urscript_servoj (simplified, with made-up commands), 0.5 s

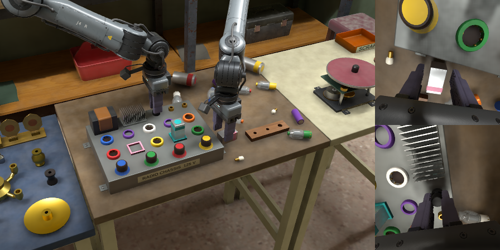R joints 3 31 -74 96 -24 -65 8, 139 -90 80, 1 -1 -100, -100 0 -1, 19. L joints -6 4 -35 73 1 -66 130, 289 70 43, 0 0 -100, -99 -11 0, 49. Torso joints 724. Base. Camera 1131 -443 880, -70 32 -64, 41 91 2
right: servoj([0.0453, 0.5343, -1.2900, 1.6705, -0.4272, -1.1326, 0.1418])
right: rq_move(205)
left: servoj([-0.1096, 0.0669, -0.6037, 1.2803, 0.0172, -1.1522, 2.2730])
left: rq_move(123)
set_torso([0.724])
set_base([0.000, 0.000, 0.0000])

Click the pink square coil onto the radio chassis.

right: servoj([0.0347, 0.5217, -1.2606, 1.6634, -0.4618, -1.1343, 0.1479])
right: rq_move(255)
left: servoj([-0.0803, 0.0425, -0.6013, 1.1739, 0.0217, -1.0846, 2.2648])
set_base([0.000, 0.000, -0.0001])
